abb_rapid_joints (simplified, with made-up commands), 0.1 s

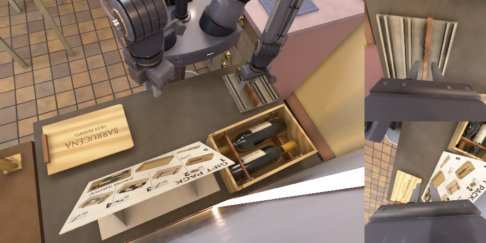R joints 10 11 20 93 -24 81 -104, 422 -249 1155, 0 0 -100, 88 48 0, 22. L joints -19 43 -22 129 -25 11 27, 336 184 846, 0 0 -100, 0 -100 0, 30. Torso joints 568. Base. Camera 721 -296 1625, -36 17 -92, 34 94 4
T_ROB_R: MoveAbsJ [10.2,10.6,20.4,93.3,-23.8,81.1,-104.1], v10, fine, tool0;
T_ROB_R: g_MoveTo 22.2;
T_ROB_L: MoveAbsJ [-19.3,43.4,-22.4,129.5,-25.1,11.1,27.5], v10, fine, tool0;
T_ROB_L: g_MoveTo 30.4;
Set_torso [567.7];
Set_base [0.0,0.0,0.0];

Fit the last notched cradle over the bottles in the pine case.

T_ROB_L: MoveAbsJ [-19.4,43.3,-22.4,129.5,-25.1,11.2,27.5], v10, fine, tool0;
T_ROB_L: g_MoveTo 0.2;
Set_base [0.1,0.1,0.0];
